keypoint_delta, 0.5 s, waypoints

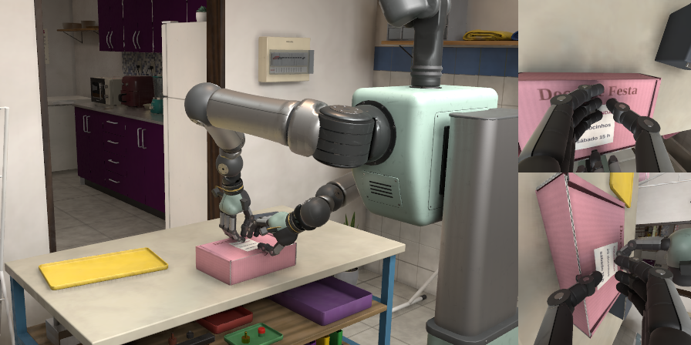R 11 537 1598, -59 54 60, -38 -84 39, 18, tips 0 -12 144, 23 25 147, 0 23 144, -23 24 146. L -49 544 1684, 13 96 25, 75 -26 61, 5, tips 0 12 145, 23 -10 147, 0 -12 147, -23 -9 145. Base. Camera 1484, 0 21 98, 100 -1 0

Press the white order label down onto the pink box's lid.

R504500495503504498499496501t500500500i500499500m500501502r500500500 L501513498501499505494501499t500500500i500500501m500500501r500472508 B500500500
